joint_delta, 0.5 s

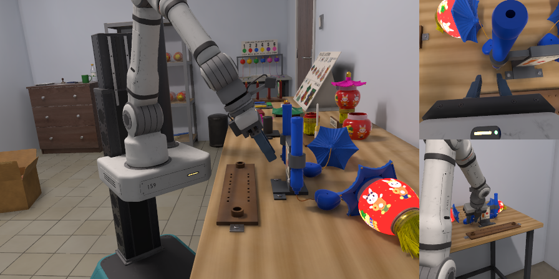R joints -3 14 120 42 32 -80, 553 108 52, 31 38 -87, 76 -65 -1, 34. Torso joints 327. Base. Camera 1090 -415 287, -81 53 -25, 56 82 -6

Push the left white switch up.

R508429448176695771535 B500500500
